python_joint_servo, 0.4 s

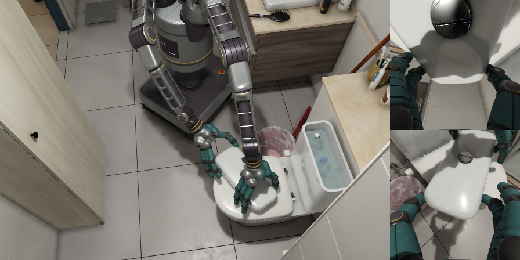R joints -33 104 14 63 88 14 -62, 466 647 530, -5 76 -65, 100 7 0, 157, tips 0 -99 232, 37 125 232, 0 87 235, -37 125 232. L joints 46 63 -18 71 -20 9 -55, 537 916 531, 15 36 -92, -92 40 0, 155, tips 0 95 233, 37 -124 232, 0 -88 236, -37 -124 232. Torso joints 16. Camera 1177 1089 2260, -37 -34 -86, -61 79 -5
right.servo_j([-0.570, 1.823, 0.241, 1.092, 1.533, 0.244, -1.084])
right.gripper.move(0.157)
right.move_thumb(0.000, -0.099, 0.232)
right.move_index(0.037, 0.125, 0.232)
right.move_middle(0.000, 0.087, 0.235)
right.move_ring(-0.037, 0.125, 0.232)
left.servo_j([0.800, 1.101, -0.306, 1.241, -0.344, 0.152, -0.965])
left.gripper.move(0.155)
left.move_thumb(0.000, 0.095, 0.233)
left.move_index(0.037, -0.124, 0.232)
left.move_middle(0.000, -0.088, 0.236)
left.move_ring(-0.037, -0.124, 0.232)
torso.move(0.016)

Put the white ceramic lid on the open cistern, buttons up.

right.servo_j([-0.792, 1.630, 0.104, 1.217, 1.423, 0.179, -0.649])
right.gripper.move(0.142)
right.move_thumb(0.000, -0.070, 0.234)
right.move_middle(0.000, 0.045, 0.233)
left.servo_j([0.813, 0.952, -0.262, 1.331, -0.384, 0.196, -1.032])
left.gripper.move(0.140)
left.move_thumb(0.000, 0.073, 0.235)
left.move_middle(0.000, -0.053, 0.236)
